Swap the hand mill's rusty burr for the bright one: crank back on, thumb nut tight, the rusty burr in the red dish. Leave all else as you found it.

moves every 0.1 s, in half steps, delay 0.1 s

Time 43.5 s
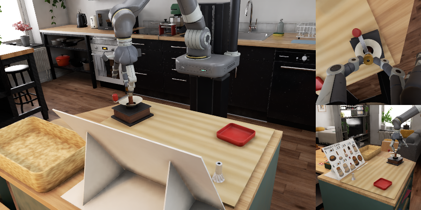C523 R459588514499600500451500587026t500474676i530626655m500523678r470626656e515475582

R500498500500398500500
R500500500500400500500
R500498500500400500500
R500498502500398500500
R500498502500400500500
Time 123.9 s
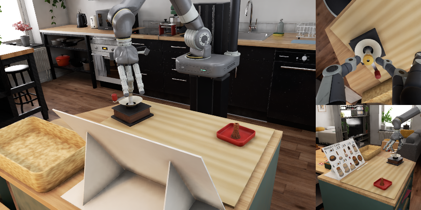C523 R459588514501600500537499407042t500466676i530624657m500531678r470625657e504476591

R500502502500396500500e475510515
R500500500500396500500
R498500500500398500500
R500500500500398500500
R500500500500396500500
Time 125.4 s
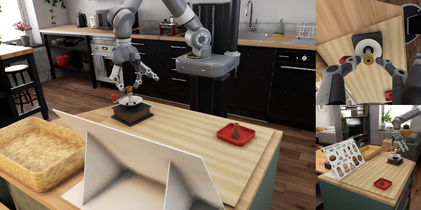C523 R459589514501600500582499557039t500468676i530624657m500530678r470625657e493481598

Rt500511500m500489500
Rt500502499i500499501m500494498r500499501
Rt500509496i500495504m500483493r500495504
Rt500516493i500493506m500472487r500493506
Ri500493506r500493506
Rt500519493i500492506m500471488r500492506
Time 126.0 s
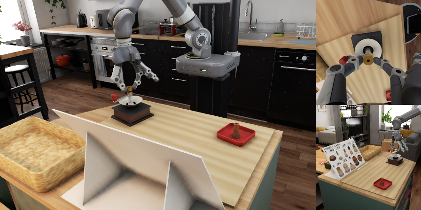C523 R459589514501600500583499556026t500474675i530620661m500523678r470620661e493481598

Ri500492506r500492506
Ri500492506r500492506
Ri500492505r500492505
Ri500493504r500493505
R498498500i500497502r500496502
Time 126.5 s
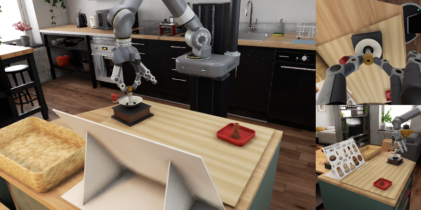C523 R459589514501600500583499556026t500474675i530611668m500523678r470611668e493481598

Ri500495503r500496502
Ri500495503r500501499
Ri500497502
Ri500498501
Ri500508495r500505497
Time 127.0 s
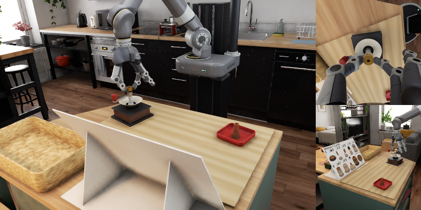C523 R459589514501600500583499556026t500475675i530602674m500523678r470602674e493481597

Ri500510493r500505497
Ri500511493
Ri500511492r500504497
Ri500510492r500504497
Ri500508494r500504497
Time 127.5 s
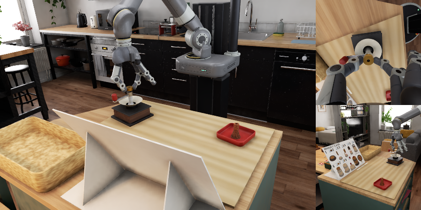C523 R459589514501600500583499556026t500475675i530612667m500523678r470607671e493481598

Ri500509493r500505497
hold
hold
hold
R498498500500526500500
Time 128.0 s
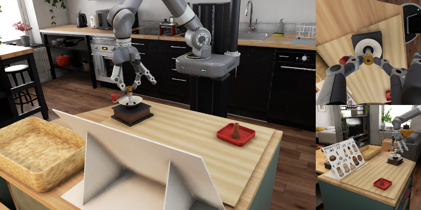C523 R459589514501600500583499556026t500475675i530624658m500523678r470609669e493481598

R498498500500556500500
R498498500500580502500
R498498502500594502500
R498498502500600500500
R498498502500602500500e514494491
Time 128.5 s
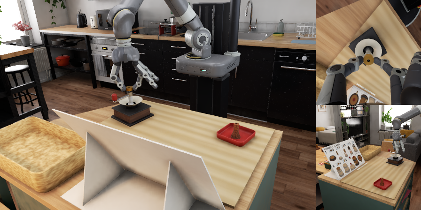C523 R459589514501600500600499504026t500475675i530623658m500524678r470610669e496479595

R500498500500602500500
R500498502500602500500
R500498502500602500500
R500498500500602500500
R500498500500602500500
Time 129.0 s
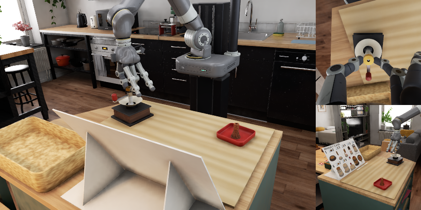C523 R458589514501600500559499419026t500475675i530623658m500523678r470610669e501477592

R502498500500600500500
R502498500500600500500
R500498500500600500500
R500498500500600500500
R500498500500602500500
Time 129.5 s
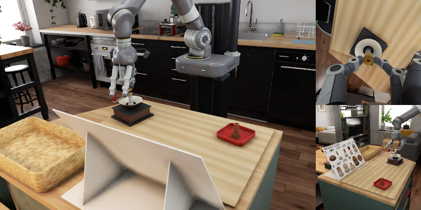C523 R458589514501600499466499406025t500475675i530623658m500523678r470610669e506476589

R500498498500602502500
R500498498500600502500
R500498498500600500500e509498492
R500498498500600500500
R500498498500602500500
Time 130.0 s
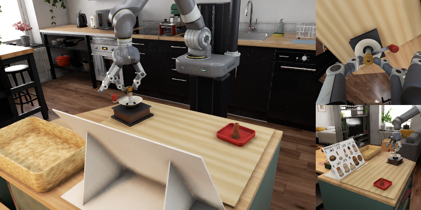C523 R459589514499600500403499475026t500474675i530623658m500523678r470610669e511475586

R500498498500600500500
R498498498498600500500
R498498498498602500500
R498498498500600500500
R498500498500600500500
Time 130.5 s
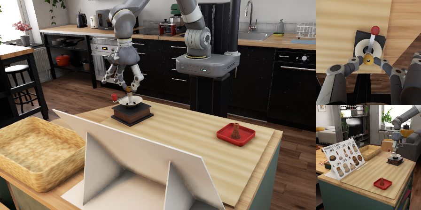C523 R459589514499600500419500558026t500474675i530623658m500523678r470610669e515475582

R498498498500602500500
R498498498500602500500
R498500498500600500500
R498498500500602500500e508502490
R498498500500604500500
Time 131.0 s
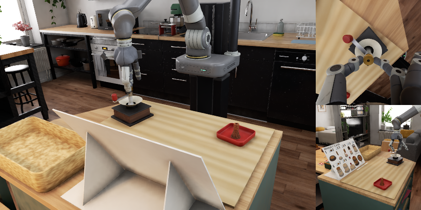C523 R459589514500600501512499599026t500475675i530623658m500523678r470610669e518475578

R498500500500592500500
R498498500500574500500
R498498500500546500500
R498500500500518500500
hold
